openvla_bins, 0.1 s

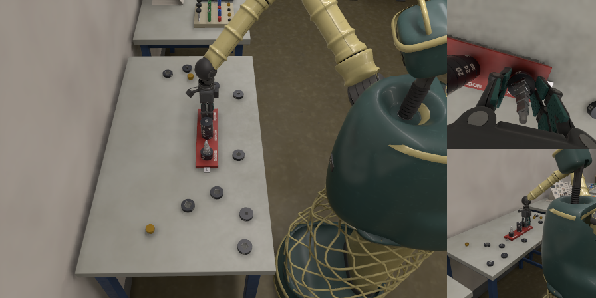R -70 -160 1565, -1 63 77, 0 -77 63, 48. Base. Camera 1153, 1 -64 -77

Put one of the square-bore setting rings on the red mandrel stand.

128 129 129 128 128 128 87 128 128 128
